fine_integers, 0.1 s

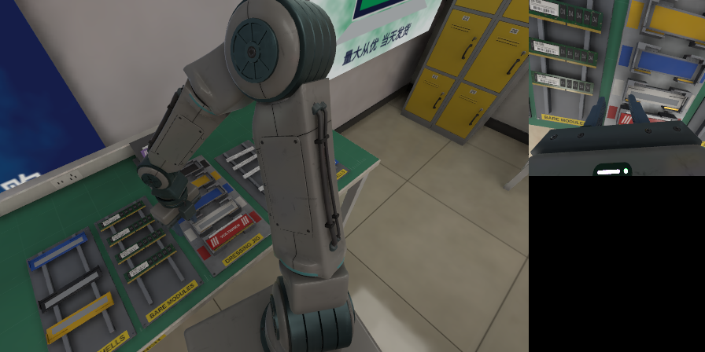R 404 145 66, -1 0 -100, 51 -86 -1, 41. Base. Camera -7 116 674, 59 -29 -76, -44 -90 0
40398,14480,6586,-30246,-8365,118,4091,0,0,0

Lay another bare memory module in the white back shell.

39495,17389,6576,-31293,-2167,106,4091,3,0,0
